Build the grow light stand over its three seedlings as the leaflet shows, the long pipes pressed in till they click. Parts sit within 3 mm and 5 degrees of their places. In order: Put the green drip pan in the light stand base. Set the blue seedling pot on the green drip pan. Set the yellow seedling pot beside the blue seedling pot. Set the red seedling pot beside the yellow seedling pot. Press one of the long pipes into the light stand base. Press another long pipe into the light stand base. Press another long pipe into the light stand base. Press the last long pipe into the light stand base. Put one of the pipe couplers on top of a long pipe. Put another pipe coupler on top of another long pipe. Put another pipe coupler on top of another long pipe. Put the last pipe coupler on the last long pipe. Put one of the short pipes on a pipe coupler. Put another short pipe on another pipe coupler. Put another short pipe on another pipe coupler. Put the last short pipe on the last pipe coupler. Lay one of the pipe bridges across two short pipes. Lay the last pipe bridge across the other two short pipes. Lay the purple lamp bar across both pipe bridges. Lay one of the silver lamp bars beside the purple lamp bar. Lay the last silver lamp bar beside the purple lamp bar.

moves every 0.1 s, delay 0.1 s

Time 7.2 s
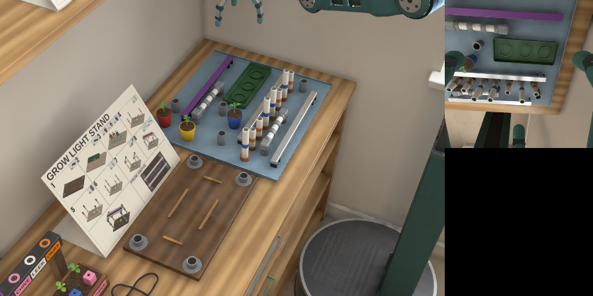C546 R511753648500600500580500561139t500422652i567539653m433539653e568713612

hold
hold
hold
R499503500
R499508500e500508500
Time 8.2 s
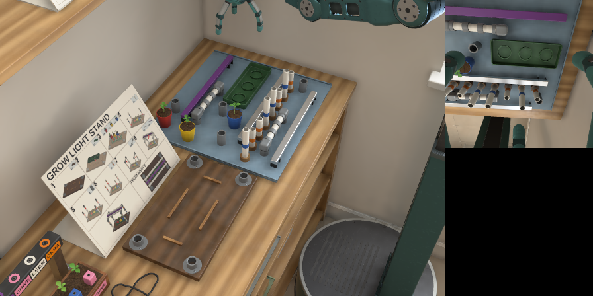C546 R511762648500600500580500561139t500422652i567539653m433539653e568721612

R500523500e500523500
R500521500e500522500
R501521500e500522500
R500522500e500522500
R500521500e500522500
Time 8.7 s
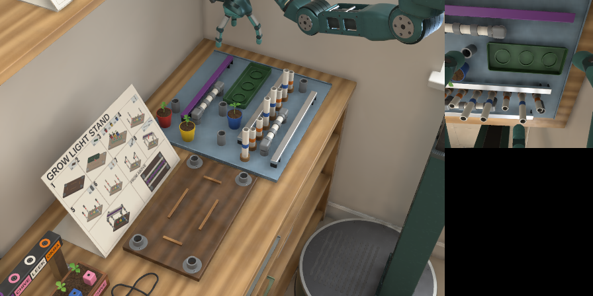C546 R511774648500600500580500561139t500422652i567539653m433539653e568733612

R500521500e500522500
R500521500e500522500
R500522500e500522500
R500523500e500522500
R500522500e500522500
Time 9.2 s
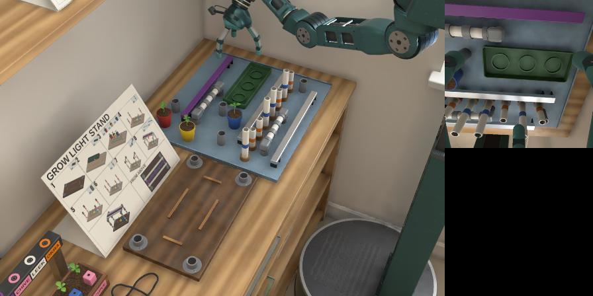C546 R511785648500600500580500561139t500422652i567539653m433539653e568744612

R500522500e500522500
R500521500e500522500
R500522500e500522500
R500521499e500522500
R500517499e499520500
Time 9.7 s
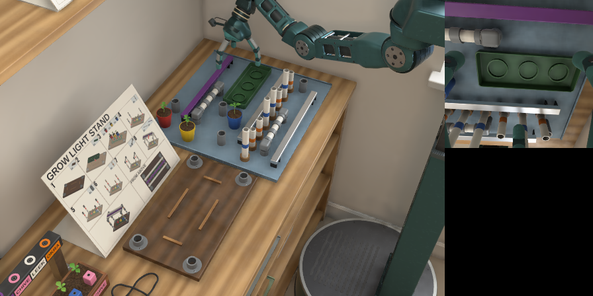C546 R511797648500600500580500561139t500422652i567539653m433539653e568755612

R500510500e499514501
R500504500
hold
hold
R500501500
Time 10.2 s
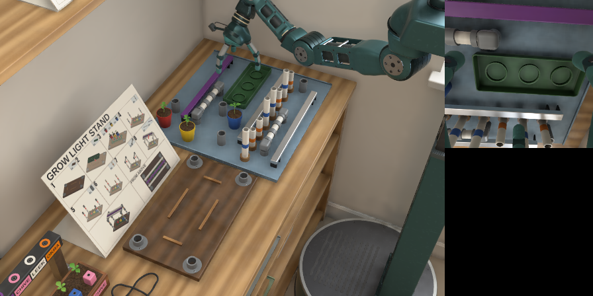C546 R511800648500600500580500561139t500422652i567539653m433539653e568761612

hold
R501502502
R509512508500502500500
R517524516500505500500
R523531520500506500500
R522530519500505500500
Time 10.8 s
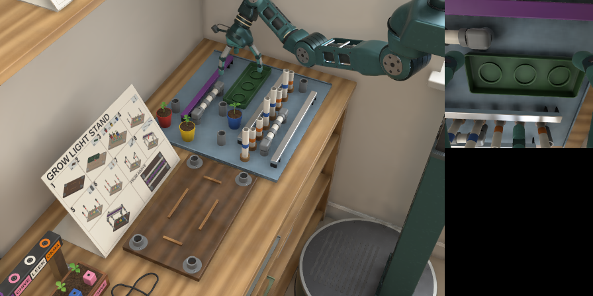C546 R514805651500600500581500558139t500422652i567539653m433539653e570763613

R514519512500503500500
R505507504
hold
hold
R500500500
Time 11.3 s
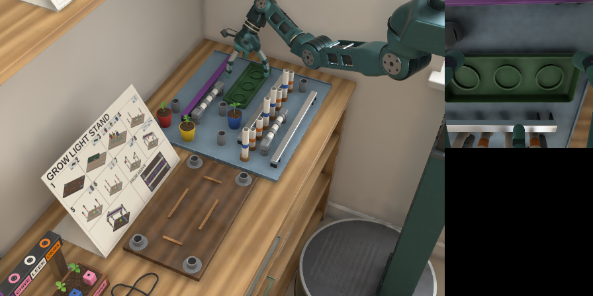C546 R520813656500600500584500554139t500422652i567539653m433539653e575767614

R500501500
R499507500
R499514500
R499518500
R499518500
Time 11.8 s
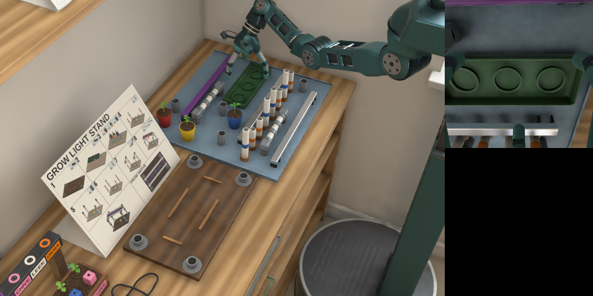C546 R520816656500600500584500554139t500422652i567539653m433539653e575767614

R500517500
R500515500
R500512500
R500509500
R500505500
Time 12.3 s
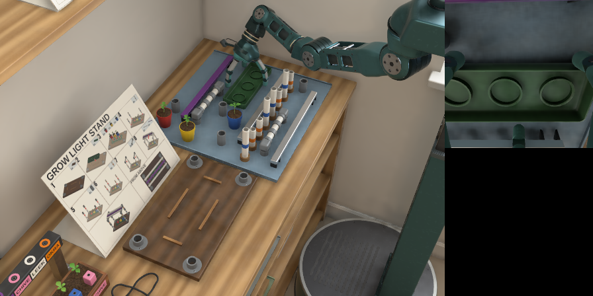C546 R520824656500600500584500554139t500422652i567539653m433539653e575768614

R500502500
hold
Rt500507500i496498500m504498500
hold
Rt500506500i496498500m504498500
Ri496498500m504498500
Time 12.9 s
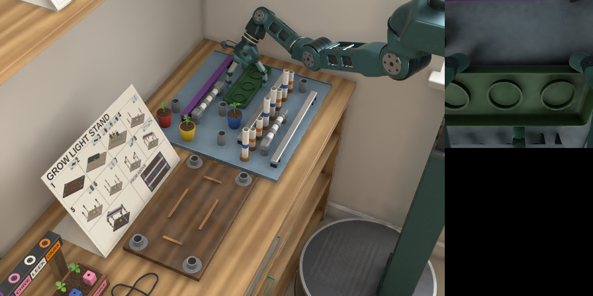C546 R520825656500600500584500554128t500429652i563536653m437536653e575768614

Ri496498500m504498500
Rt500501500i496498500m504498500
Rt500502500i496498500m501500500
Rt500503500i496498500
Rt500504500i496497500
Ri499500500
Rt500503500
Rt500503500m501500500
Rt500503500
Rt500503500
hold
Rt500500501i497498501m504498501
Rt500505501i489494501m512493502
Rt500511501i482490501m519489502
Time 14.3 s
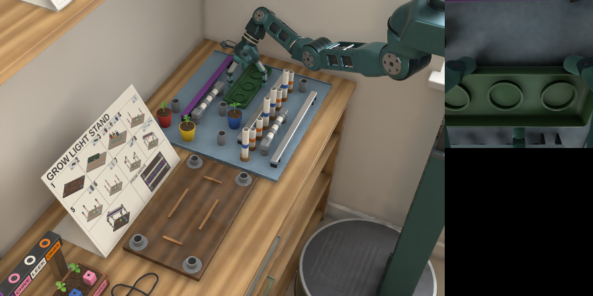C546 R520825656500600500584500554119t500435652i558533652m438536652e575768614

R500497500t500514500i482489500m521488501
R500492500i483490500
R500486500
R500480500
R500482499
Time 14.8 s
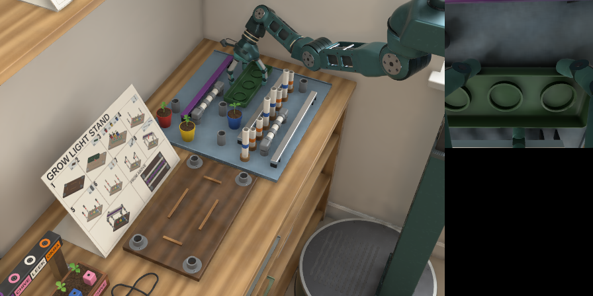C546 R520823657500600500584500554110t500441653i551529653m438536652e575768614

R500490500
hold
hold
R499484499
R496467497
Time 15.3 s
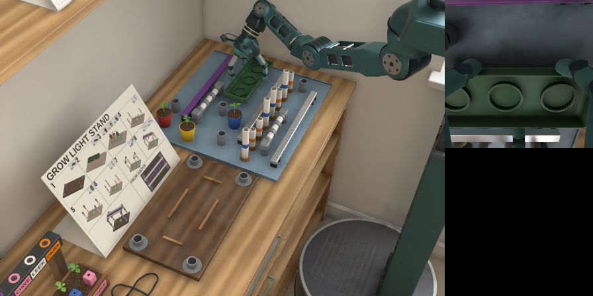C546 R520818656500600500584500554109t500441653i550529654m438536652e575767614

R491456493
R488456488
R482456483
R477458478
R473461473
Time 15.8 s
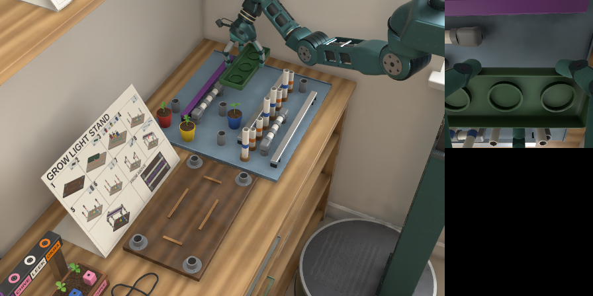C546 R515798652500600500584500554109t500441653i550529654m438536652e570762614

R471465469
R469469466
R469473463
R469477460
R470480459
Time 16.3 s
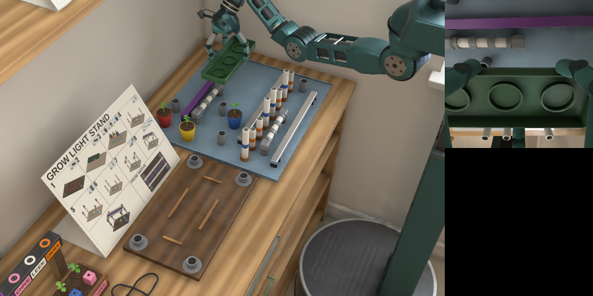C546 R500781636501600500584500554109t500441653i550529654m438536652e559754607

R471483456500499500500
R472485455
R474488453
R476490452
R477492450
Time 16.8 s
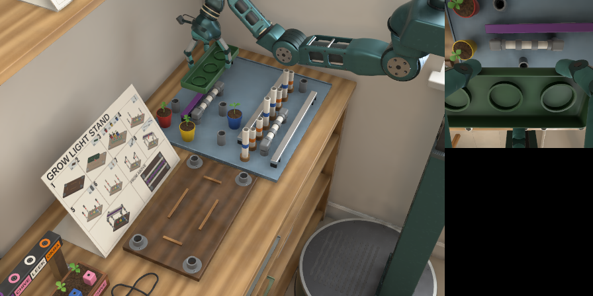C546 R485773614501600500584499555109t500441653i550529654m438536652e549749595

R479494449
R481497448499499500500
R483498448
R486501447
R488503447
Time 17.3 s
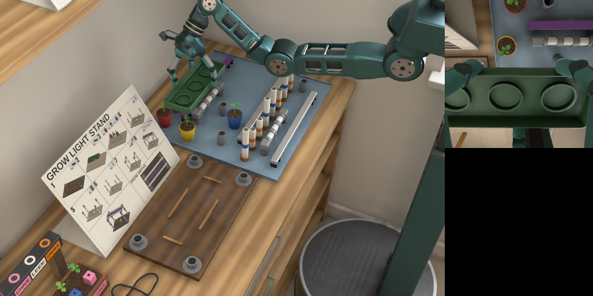C546 R474770587501600500583499555109t500441653i550529654m438536652e542748580

R490505446
R492506446
R494509446
R496512446500499500500
R499515447
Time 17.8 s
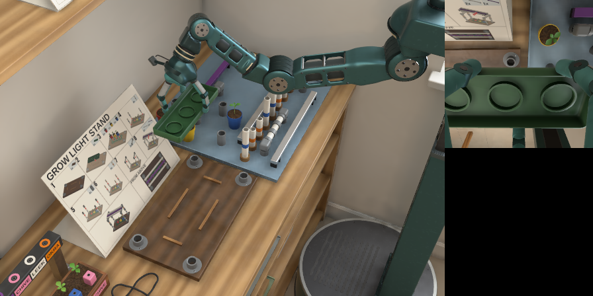C546 R469773560501600500583499555109t500441653i550529654m438536652e539751563

R501517448
R503521450
R504523451
R506528454
R507532458
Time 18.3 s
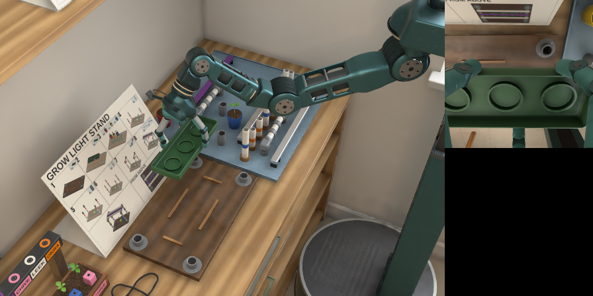C546 R470783533501600500583499556109t500441653i550529654m438536652e541758548

R507537463499499500500
R507540468
R506542475
R505542482
R503539489
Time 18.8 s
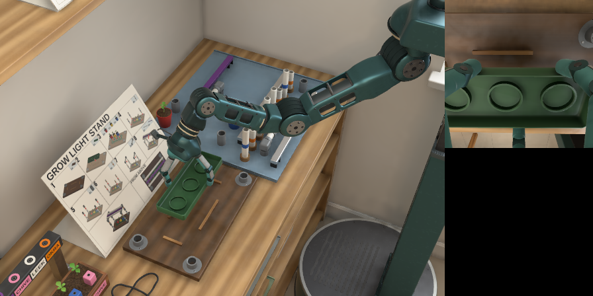C546 R473803515501600499582499557109t500441653i550529654m438536652e547768538

R502534494
R501521498
hold
R500500500
hold
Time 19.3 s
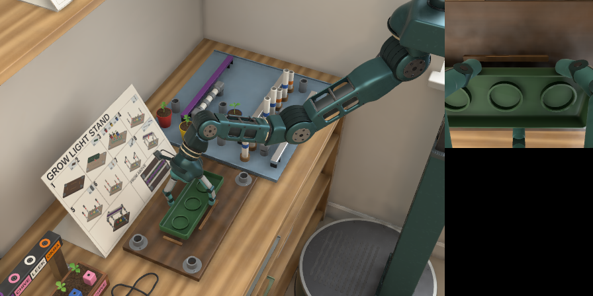C546 R474817511501600499582499557109t500441653i550529654m438536652e550773537

hold
R500501500
R501504500
R501505500
R501505500
R500505500
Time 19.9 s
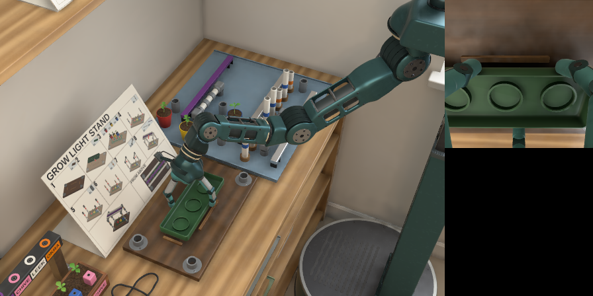C546 R474818511501600499582500557109t500441653i550529654m438536652e551774537

R501505500
R500505500
R500505500
R500505500
R501505500
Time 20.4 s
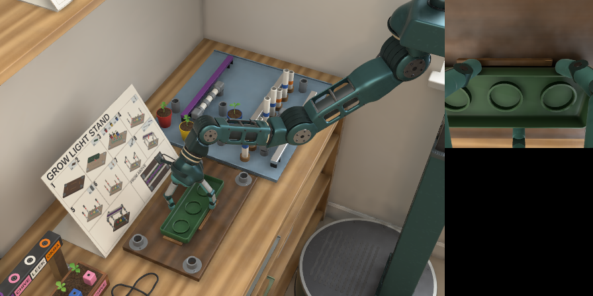C546 R474821511501600499582500557109t500441653i550529654m438536652e551774537

hold
hold
R500501500501500500500t500507500i488493499
Rt500501501i494497501m516491503
Rt500490501i507504501m505497502
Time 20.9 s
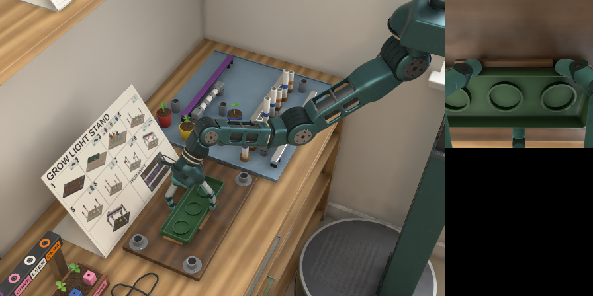C546 R474822511501600500582500557109t500442653i550529653m437536652e552775537

Rt500483500i515509499m498501501
Rt500483499i516509498m497502500
Rt500488498i513508498m496502500
Rt500497499i505503499
Ri501500500
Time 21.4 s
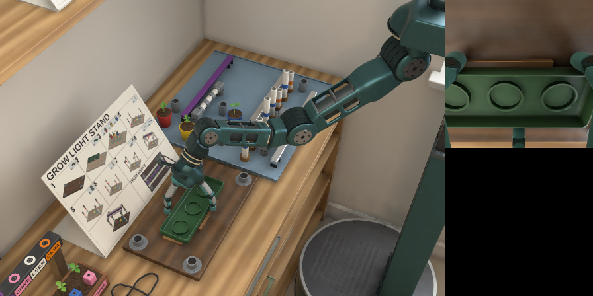C546 R474822511501600500582499557138t500422652i567539653m434538653e552775537

hold
hold
R500498500
R500490500
R501480502499500500500t500504500i498499500m502499500
R505476515499501501500t500509500i493496500m507496500
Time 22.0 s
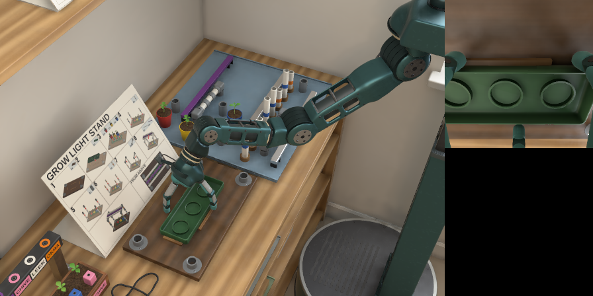C546 R474820511501600500582499557137t500423652i567538653m433538653e551774537

R510477529499502502500t500512500i490494500m510494500
R515478540498503502500t500509500i490494500m510495500
R517476543498503502500t500506500i490494500m510494500
R520475544498503503500t500504500i490494500m510494500
R521475542499503503500t500504500i490494500m510494500
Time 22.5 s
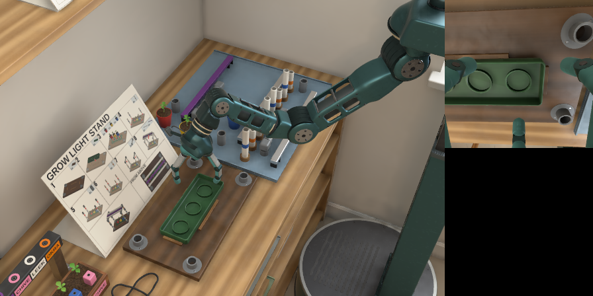C546 R480807528496600497584505553108t500437652i553531653m447531653e555781545

R523476540499503502500t500506500i490494500m510494500
R525475539499503502500t500508500i490494500m510494500
R526476536498503502500t500509500i490494500m510494500
R525477533499503502500t500509500i491495500m509495500
R523479527499502502500t500509500i495497500m505497500
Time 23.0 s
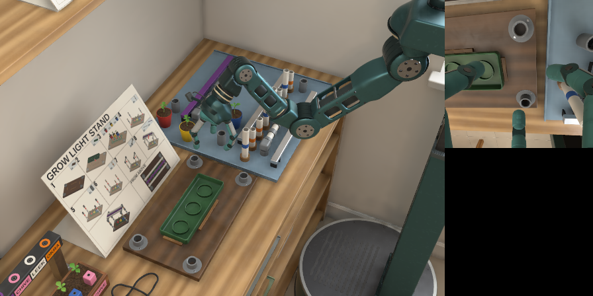C546 R493795547490599494587511549078t500447652i538522653m461522653e559787556

R520483522499502502500t500511500i496498500m504498500
R512490513t500501500i497498499m503498499
R505496505t500505499i491495498m509495498
Rt500504500i499500500m501500500
hold
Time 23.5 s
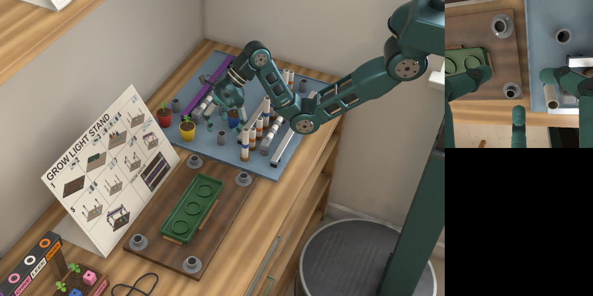C546 R500789555487599494587514546059t500457652i530518652m470518652e561788562

Rt500500501i503501501m498501501
Rt500502500i502501500m498501500 B494500497
B483500492
Rt500502500 B470500484
B458501476
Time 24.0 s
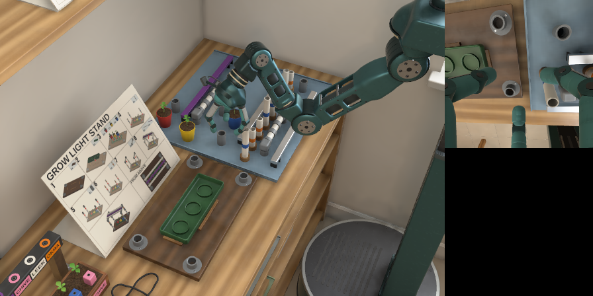C546 R502790554488599494588513546061t500461652i533519652m467519652e563788561

R504497499 B448502471
B441502469
B436502468
B432503466
B431503465
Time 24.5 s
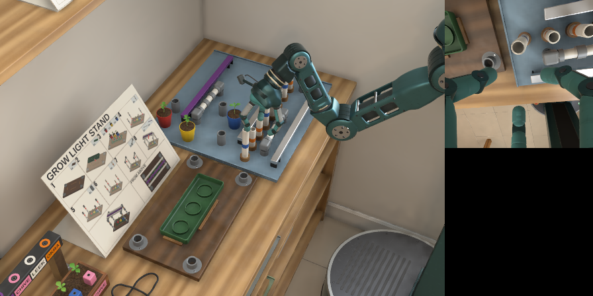C546 R530789554487599495592514537061t500461653i533519652m467519652e588787555

B433502468
B438502472
B444502473
B453502477
B464501484
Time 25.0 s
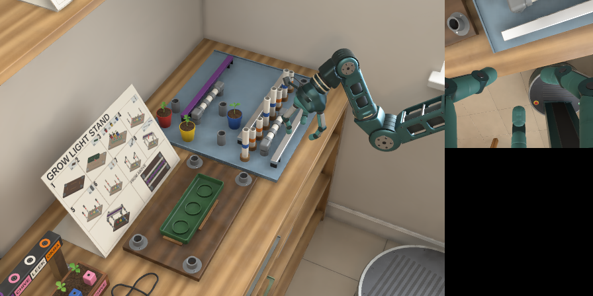C546 R559789549486599497596514526061t500461653i533519652m467519652e618787544

R498501500 B476501491
B489501496
B498501503
B503501513
B504501525
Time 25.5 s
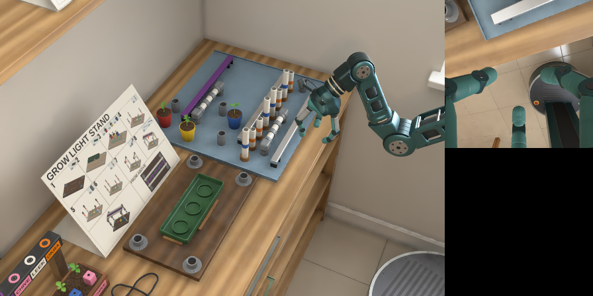C546 R566789546486599497596514524061t500461653i533519652m467519652e627788539

B506501536
R501499498 B507501546
B509501555
B510501563
R499501500 B512501569
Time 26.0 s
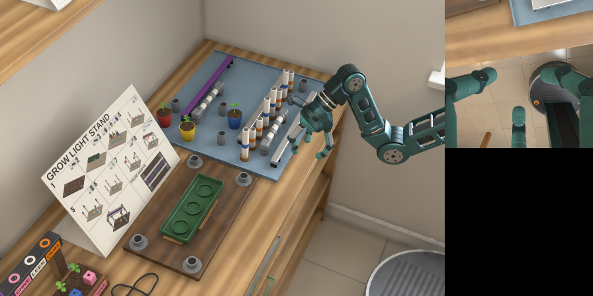C546 R558789527487599495591514539061t500461653i533519652m467519652e621787530

B512501575
B513502579
B513502583
R500500499 B514502583
B513502582
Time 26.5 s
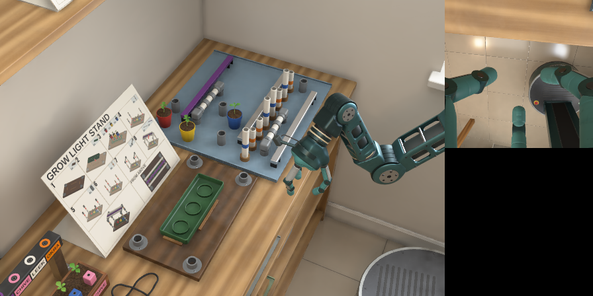C546 R552789491489599491577514563061t500461653i533519652m467519652e611787512

B513502580
B512502576
R501499500 B511502571
B510501565
B509501558
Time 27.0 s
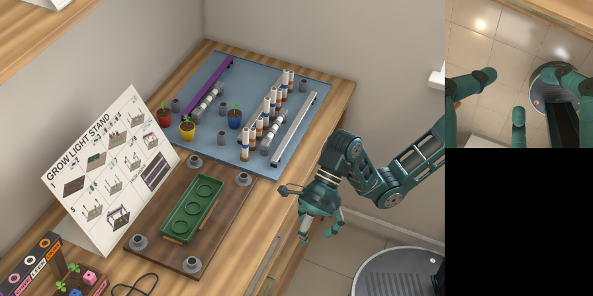C546 R555789454492599489557514581061t500461653i533519652m467519652e606787490

B508501549
R500500501 B506501539
B504501528
B502501518
R500499502 B501501507
